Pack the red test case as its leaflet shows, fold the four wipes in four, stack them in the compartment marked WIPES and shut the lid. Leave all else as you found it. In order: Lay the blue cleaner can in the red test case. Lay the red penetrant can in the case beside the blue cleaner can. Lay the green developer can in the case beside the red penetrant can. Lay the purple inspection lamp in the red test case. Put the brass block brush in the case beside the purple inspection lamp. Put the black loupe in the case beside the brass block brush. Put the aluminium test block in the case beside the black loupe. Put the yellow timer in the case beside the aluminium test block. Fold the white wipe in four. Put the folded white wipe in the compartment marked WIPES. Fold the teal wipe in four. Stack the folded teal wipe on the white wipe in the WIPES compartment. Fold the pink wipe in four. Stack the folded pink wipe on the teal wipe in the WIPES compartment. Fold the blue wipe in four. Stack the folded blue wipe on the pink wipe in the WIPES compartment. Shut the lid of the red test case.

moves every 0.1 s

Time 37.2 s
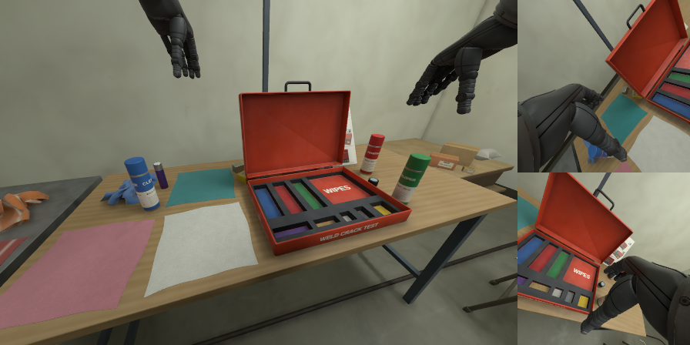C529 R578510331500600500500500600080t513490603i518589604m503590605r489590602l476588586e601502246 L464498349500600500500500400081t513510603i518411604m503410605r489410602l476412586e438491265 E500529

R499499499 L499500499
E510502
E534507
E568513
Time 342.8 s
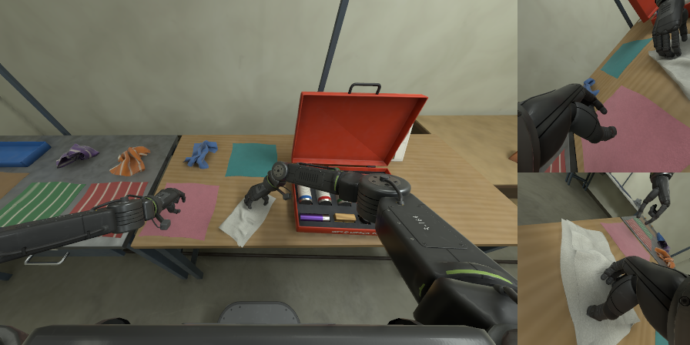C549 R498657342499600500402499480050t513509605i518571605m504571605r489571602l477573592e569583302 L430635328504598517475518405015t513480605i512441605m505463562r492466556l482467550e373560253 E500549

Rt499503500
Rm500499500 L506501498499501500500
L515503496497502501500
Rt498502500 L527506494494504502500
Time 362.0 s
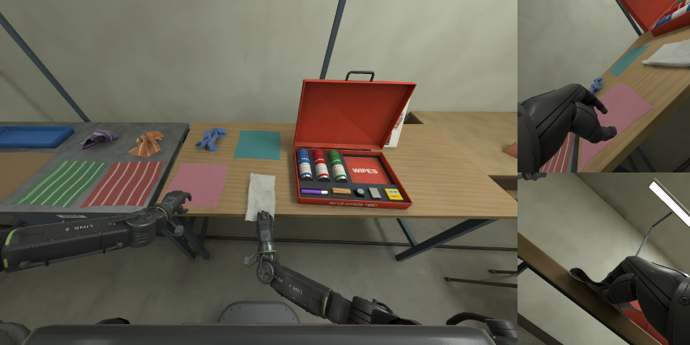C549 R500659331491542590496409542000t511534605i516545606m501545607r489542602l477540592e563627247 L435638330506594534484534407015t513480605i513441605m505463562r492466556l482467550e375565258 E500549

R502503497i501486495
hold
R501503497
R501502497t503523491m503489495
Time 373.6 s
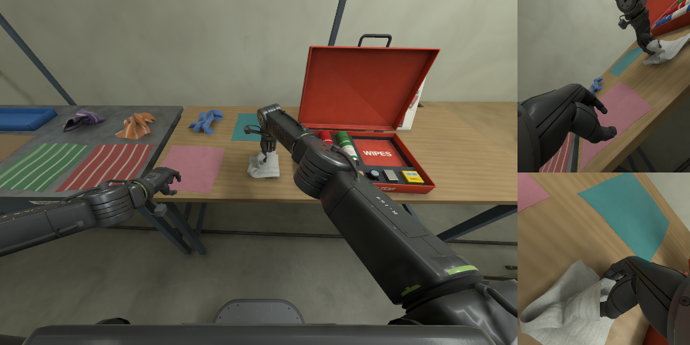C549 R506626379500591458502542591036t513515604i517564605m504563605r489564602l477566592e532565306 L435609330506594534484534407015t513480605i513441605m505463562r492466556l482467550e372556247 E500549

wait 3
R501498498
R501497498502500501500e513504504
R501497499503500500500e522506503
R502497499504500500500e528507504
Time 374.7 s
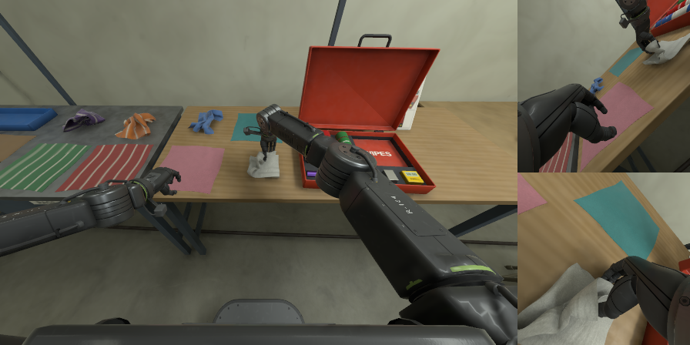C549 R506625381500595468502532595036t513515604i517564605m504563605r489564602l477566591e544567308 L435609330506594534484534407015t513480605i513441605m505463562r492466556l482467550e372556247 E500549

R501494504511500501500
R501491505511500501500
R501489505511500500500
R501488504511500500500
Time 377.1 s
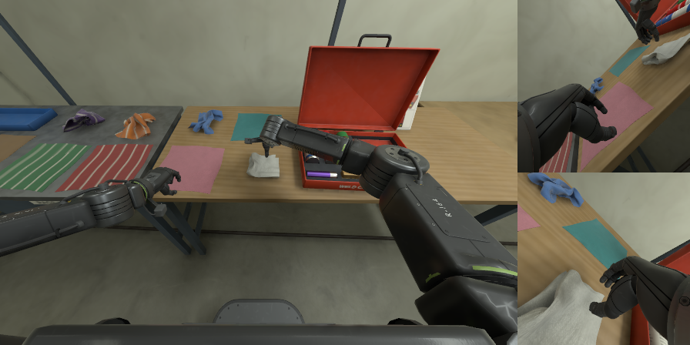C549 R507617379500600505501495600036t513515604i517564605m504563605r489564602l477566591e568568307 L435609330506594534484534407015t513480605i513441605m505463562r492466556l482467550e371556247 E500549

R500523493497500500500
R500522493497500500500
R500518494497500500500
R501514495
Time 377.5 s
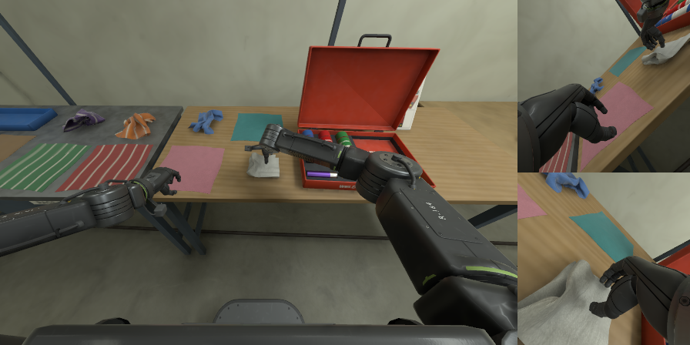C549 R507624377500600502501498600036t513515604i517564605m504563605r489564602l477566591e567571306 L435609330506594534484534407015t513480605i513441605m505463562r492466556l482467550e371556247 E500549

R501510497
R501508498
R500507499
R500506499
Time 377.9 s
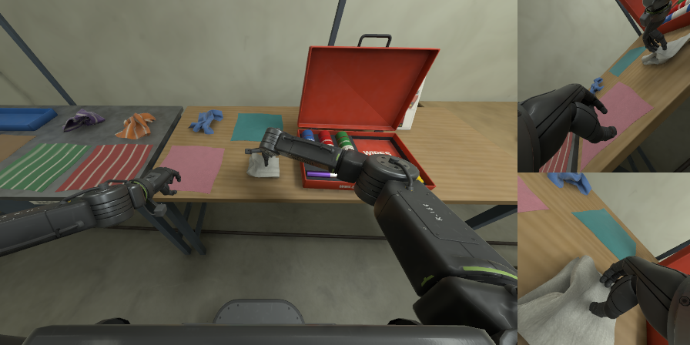C549 R507627377500600501501499600036t513515604i517564605m504563605r489564602l477566591e567573306 L435609330506594534484534407015t513480605i513441605m505463562r492466556l482467550e371556247 E500549

R500505499
R501504499
hold
hold
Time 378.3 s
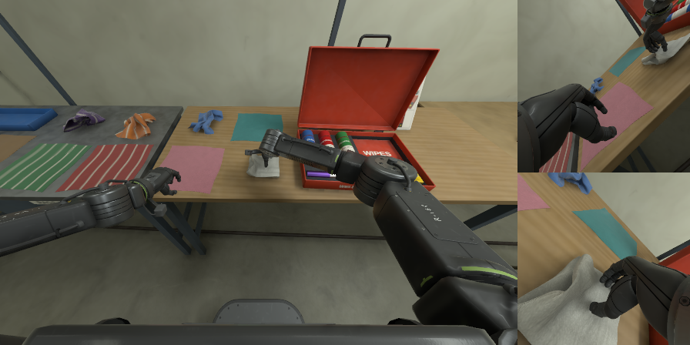C549 R507628377500600501501499600036t512515604i517564605m504564605r489564602l477566591e566574306 L435609330506594534484534407015t513480605i513441605m505463562r492466556l482467550e371556248 E500549

Ri500500501 L501500500
hold
Rt500500501
Rm500500501
Ri501500500
Rt501500500
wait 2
Rm500501500
R501502497
R501502494t500499500
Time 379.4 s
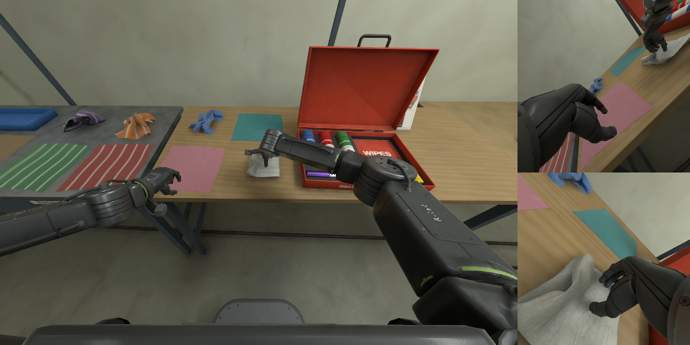C549 R507628377500600501501499600036t513515605i518564605m504564605r489564602l477566591e566574306 L435609330506594534484534407015t513480605i513441605m505463562r492466556l482467550e372556248 E500549

R500502490e505499499
R500502485e507499499
R500502481
R500502479
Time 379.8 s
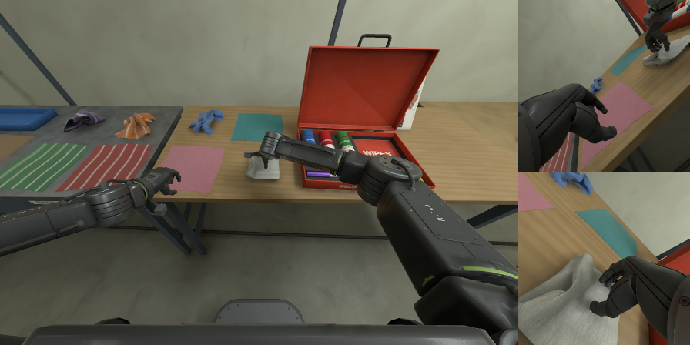C549 R507628373500600502500498600035t513516604i518564605m504564605r489564602l477566591e569573306 L435609330506594534484534407015t513480605i513441605m505463562r492466556l482467550e372556248 E500549

R500502477
R500502476t501497501
R500502475i499499500
R499502475t500496501m499499500
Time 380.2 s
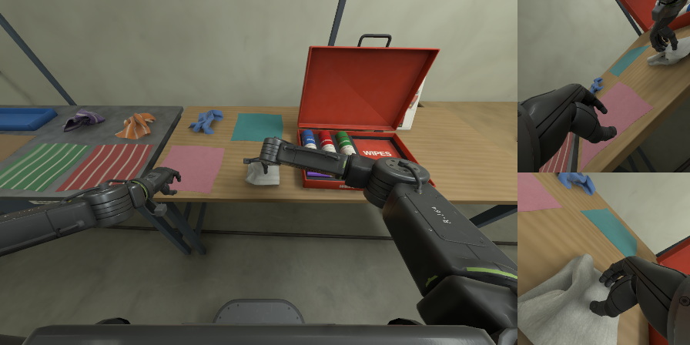C549 R506628367500600502501498600035t513517605i518564605m504564605r489564602l477566591e572574305 L435609330506594534484534407015t513480605i513441605m505463562r492466556l482467550e371556248 E500549

R499502475t500496500m499499499
R500502475t500495500e508499498
R500502475e507493500
R500502475m501500500e506487502
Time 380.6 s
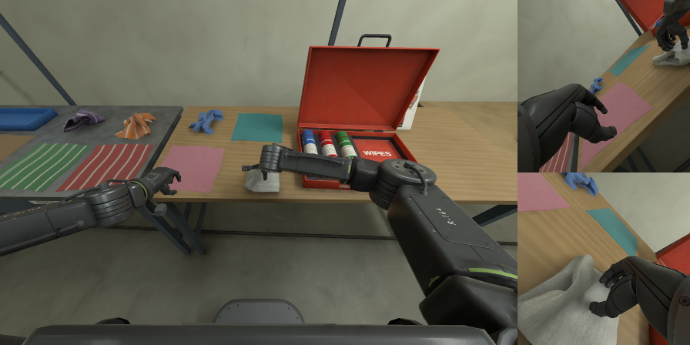C549 R505628359500600502500498600035t513515604i517564605m503563605r489564602l477566591e575574304 L435609330506594534484534407015t513480605i513441605m505463562r492466556l482467550e371556248 E500549

R500502475e504484503
R499502475i501499500e503484503
R499502476e502485503
R500502478e502488502
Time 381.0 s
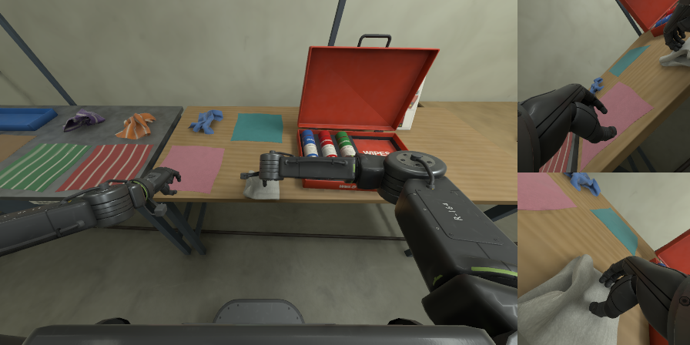C549 R505628351500600502501498600036t513515604i518563606m504563605r489564602l477566591e576568305 L435609330506594534484534407015t513480605i513441605m505463562r492466556l482467550e371556248 E500549

R500502480i500499499e501489502
R501502483e499491502
R501502487e501493501
Ri500501500e499496501
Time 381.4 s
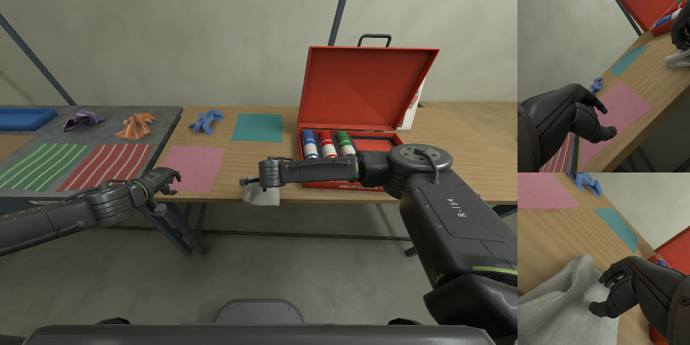C549 R505628346500600501501499600035t513515604i518562605m504563605r489564602l477566591e577565305 L435609330506594534484534407015t513480605i513441605m505463562r492466556l482467550e371556248 E500549

Ri500501501m500500501
hold
hold
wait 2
R501498498501500500500t500494500i500503500m500503500r500503500l500502500
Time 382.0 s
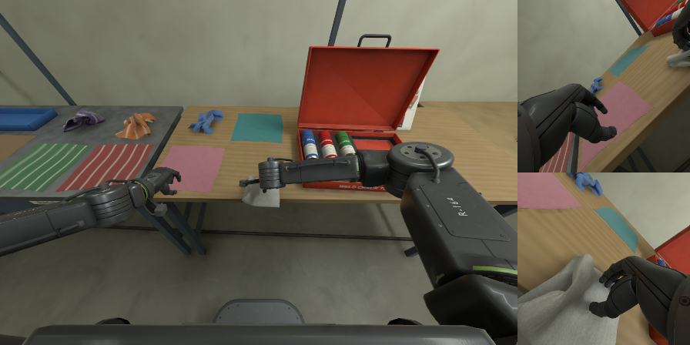C549 R505628345500600501500499600036t513515604i518563605m504564605r489564602l477566591e577564306 L435609330506594534484534407015t513480605i513441605m505463562r492466556l482467550e371556248 E500549

R501494498503500500500t500487500i499510500m500510500r500508500l500508500e500493501
R501488498505500500500t500483499i499514499m499514499r500510500l501508500e498483503
R501483497507500500500t500489499i500509499m500509499e497475504
R501481493509500501500t500499500i500503500m500503500e498474503
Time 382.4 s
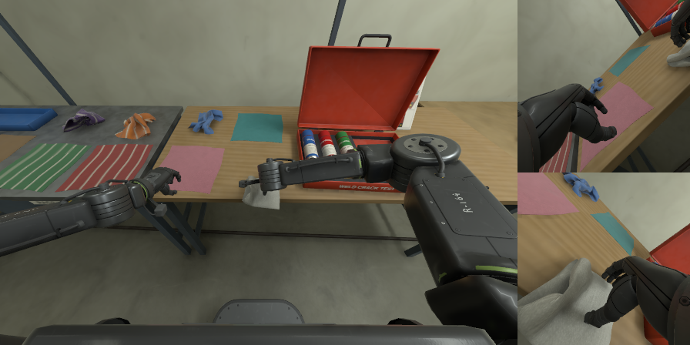C549 R505625345500600507500493600064t513499604i517576605m503576605r489574602l477574591e577560306 L435609330506594534484534407015t513480605i513441605m505463562r492466556l482467550e371556248 E500549

R501481489511499501500t500504500i500499500m500499500e496473503
R500483482514498500500r500501500e495475503
R499485475517497500500t500502500m500499500e486471504
R497486469519497501500e465449506
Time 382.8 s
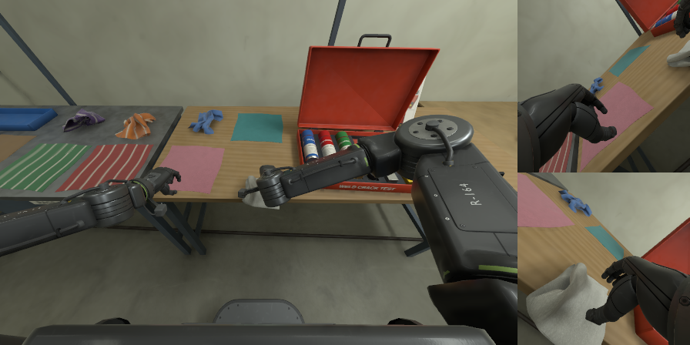C549 R504619339499597523498477597058t513504604i517575605m503575605r489575602l478574591e575551307 L435609330506594534484534407015t513480605i513441605m505463562r492466556l482467550e371556248 E500549

R497488467520497501500e432423503
R499490468519497501500e393409490
R504492477516498499500e389423479
R506494487511500499500e420451479
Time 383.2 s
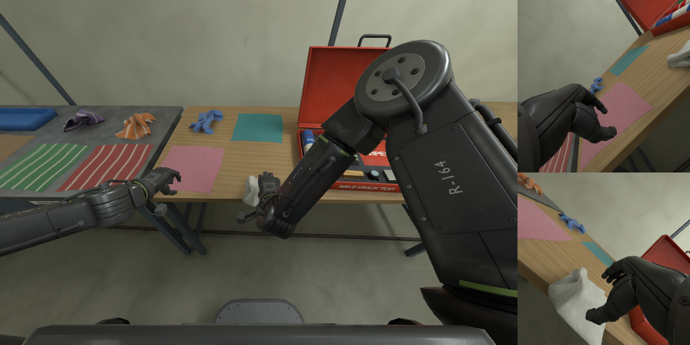C549 R503616331496590543495457590058t513504604i517575605m503575605r489575602l478574591e549527306 L435609330506594534484534407015t513480605i513441605m505463562r492466556l482467550e372556248 E500549

Re458478486
R504498499
hold
hold
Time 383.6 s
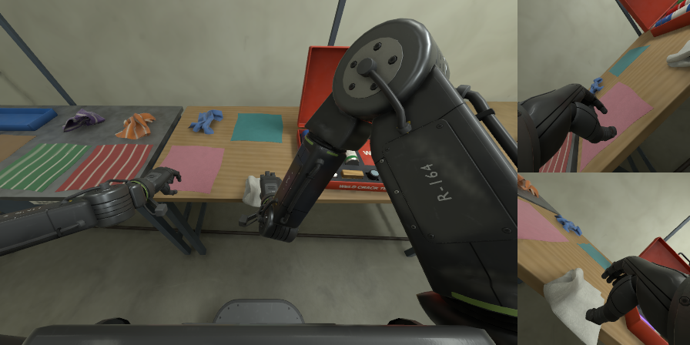C549 R504615330497589546496454589058t513504604i517575605m503575605r489575602l478574591e538521302 L435609330506594534484534407015t513480605i513441605m505463562r492466556l482467550e371556248 E500549

hold
hold
hold
hold
Re500500501 Le500497502
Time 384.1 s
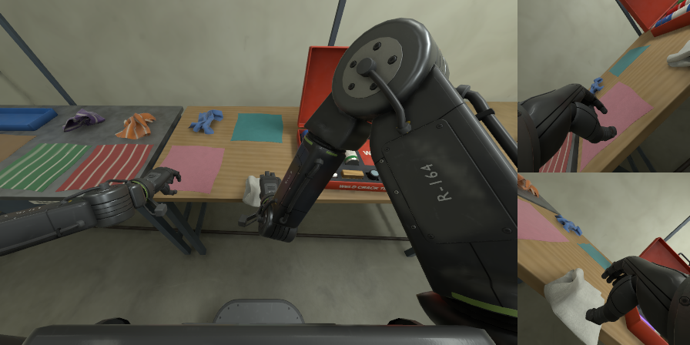C549 R504615330497589545496454589058t513504604i517575605m503575605r489575602l478574591e538521302 L435609330506594534484534407015t513480605i513441605m505463562r492466556l482467550e372556248 E500549

R501499499
hold
hold
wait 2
R500498499e500498501 L501498499e500497501
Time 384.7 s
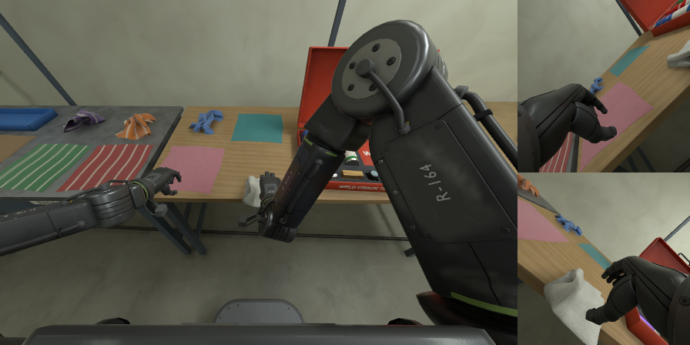C549 R504616330497589545496454589058t513504604i517575605m503575605r489575602l478574591e538521303 L435609330506594534484534407015t513480605i513441605m505463562r492466556l482467550e372555248 E500549

R500493499e500493501 L501492499e500492501
R501485499e501485501 L501484499e500485500
R501476499e502476500 L501475499e500479499
R501469499e503470499 L501469499e500475499
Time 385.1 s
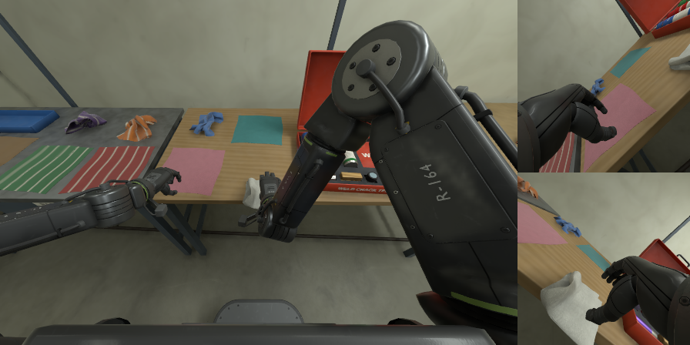C549 R504616330497589545496455589058t513504604i517575605m503575605r489575602l478574591e538520303 L435609330506594534484534407015t513480605i513441605m505463562r492466556l482467550e372554248 E500549

R501469499e502470499 L501469499e500473499
R501472499e501472500 L501471499e500473500
R501474499e500474500 L501474499e500474501
R501475500e500475500 L501474499e500475501
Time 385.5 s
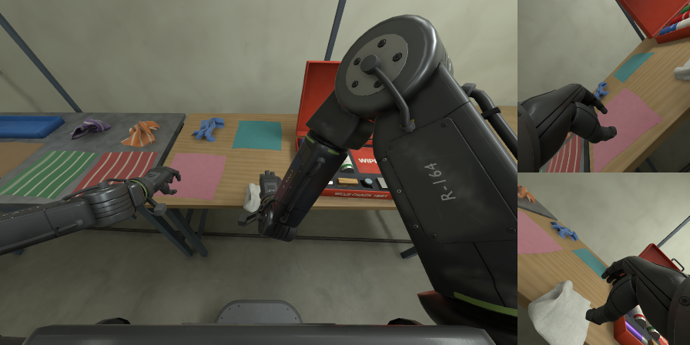C549 R504614330497589545496455589058t513504604i517575605m503575605r489575602l478574591e538519302 L435608330506594534484534407015t513480605i513441605m505463562r492466556l482467550e372554248 E500549

R501475499e500475500 L501475499e500476501
R501475499e500476500 L501475499e500476500
R501476499e500476501 L501476499e500476501
R501477499e499477501 L501477499e500475501
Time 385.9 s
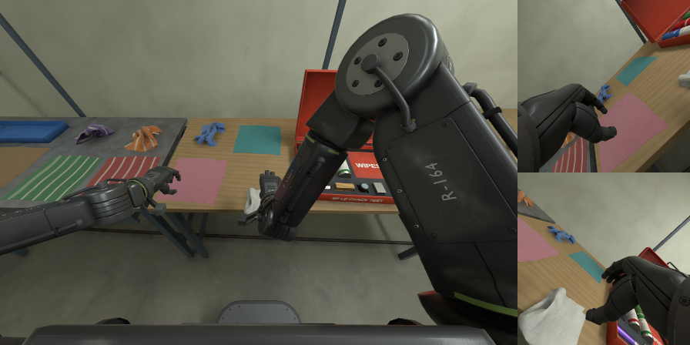C549 R504614330497589545496455589058t513504604i517575605m503575605r489575602l478574591e538520302 L435608330506594534484534407015t513480605i513441605m505463562r492466556l482467550e372555248 E500549

R501482499e497481503 L501481499e501476503
R501489499
hold
hold
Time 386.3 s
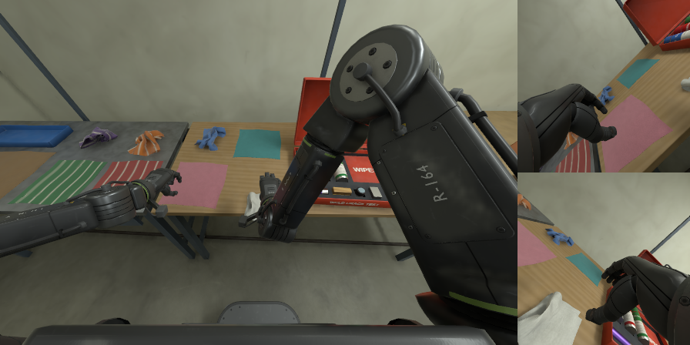C549 R504617330497589545496454589058t513504604i517575605m503575605r489575602l478574591e538522303 L435610330506594534484534407015t513480605i513441605m505463562r492466556l482467550e372556248 E500549

hold
hold
R497500497499499501500
R489504495498497503500e504506504
R478509491496494505500e506515507
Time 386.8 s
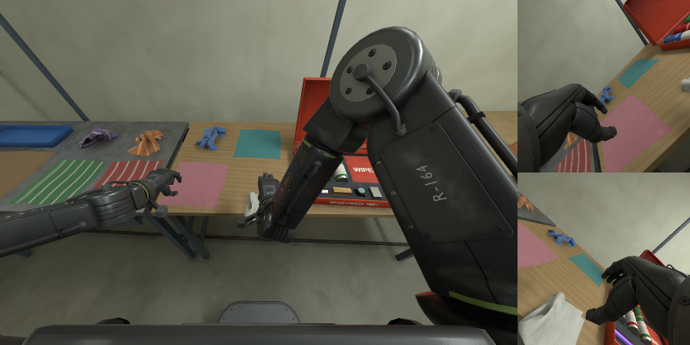C549 R502617330495590544495456589058t513504604i517575605m503575605r489575602l478574591e538523303 L435610330506594534484534407015t513480605i513441605m505463562r492466556l482467550e372556248 E500549

R465514486494490509500e509525511
R452516481493487513500e512535514
R442515477492485517500e512545514
R435512474493484520500e515556514
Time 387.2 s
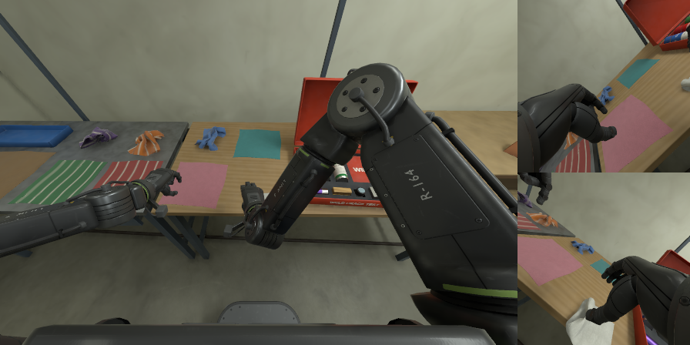C549 R485623323477591535488462592058t513504604i517575605m503575605r489575602l478574591e541533307 L435610330506594534484534407015t513480605i513441605m505463562r492466556l482467550e372556248 E500549

R431507475494484524500e518564512
R432500480496487527500e523575508
R438494489498490528500e527582502
R450490500502495528500e529590493
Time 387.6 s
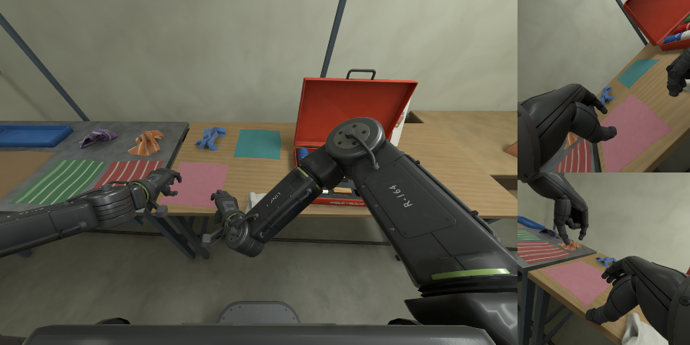C549 R462623317448582525485463592058t513504604i517575605m503575605r489575602l478574591e547555310 L435610330506594534484534407015t513480605i513441605m505463562r492466556l482467550e372556248 E500549

R466491512505500526500e530593483
R482494520510505523500e529594472
R496497521514509519500e526593461
R510502520518512515500e523590450
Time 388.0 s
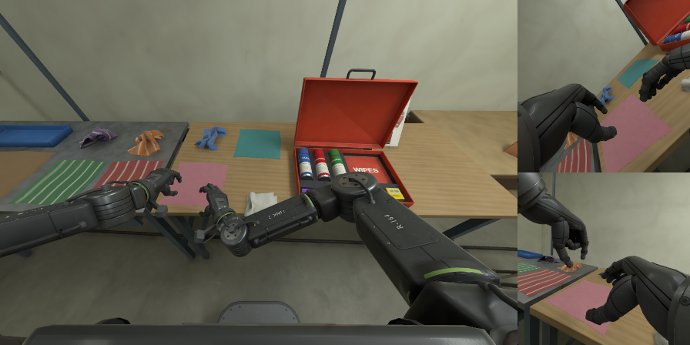C549 R454620322432566533497454589058t513504604i517575605m503575605r489575602l478574591e556584303 L435610330506594534484534407015t513480605i513441605m505463562r492466556l482467550e372556248 E500549

R525510518521516509500e521584440
R539521516522520502500e519576432
R550531511521523495500e518567427
R558540503519524489500e516557424
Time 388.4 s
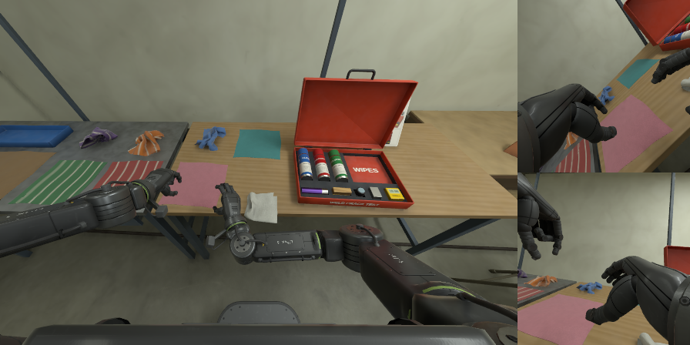C549 R466626329441551562518433572058t513504604i517575605m503575605r489575602l478574591e563610284 L435610330506594534484534407015t513480605i513441605m505463562r492466556l482467550e372556248 E500549

R562546495516523483500e515547423
R563549486514521479500e515536424
R561549479512519476500e513527428
R556547474509516476500e512519434
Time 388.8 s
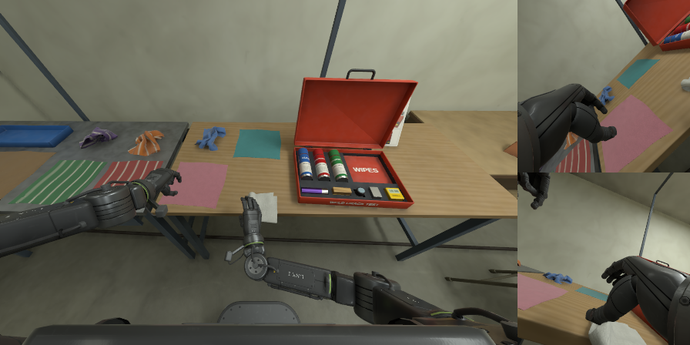C549 R487641326469551581515419557058t513504604i517575605m503575605r489575602l478574591e568623259 L435610330506594534484534407015t513480605i513441605m505463562r492466556l482467550e372556248 E500549

R549542472507513476500e510513442
R541535472505510479500e508508451
R533527475504507482500e507504461
R525520480503505486500e505502471
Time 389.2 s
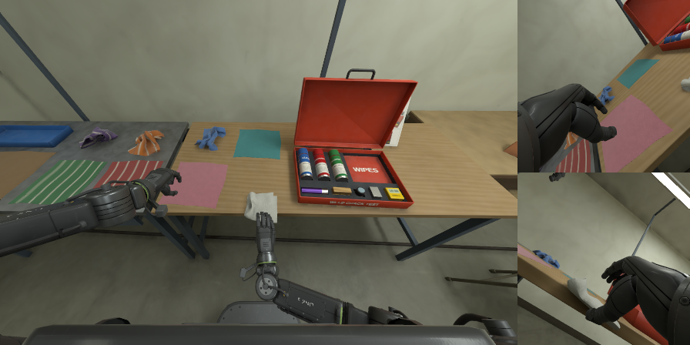C549 R501653318490550586501414551058t513504604i517575605m503575605r489575602l478574591e571626242 L435610330506594534484534407015t513480605i513441605m505463562r492466556l482467550e372556249 E500549

R516513486502503491500e503500481
hold
hold
hold
hold
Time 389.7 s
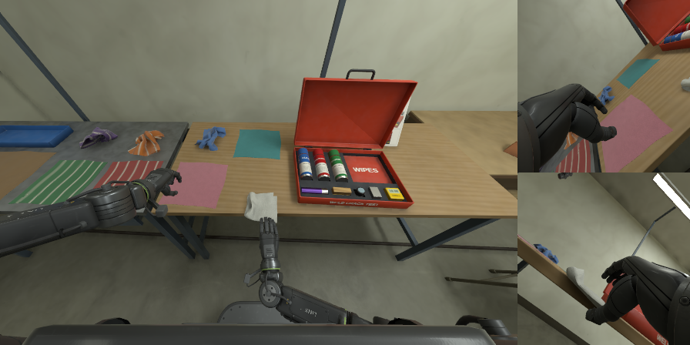C549 R504655316495550587497413550058t513504604i517575605m503575605r489575602l478574591e572627238 L435610330506594534484534407015t513480605i513441605m505463562r492466556l482467550e372556249 E500549

R501502502502500500500
R501504506504500500500
R500506510505500500500
R500507513506500500500
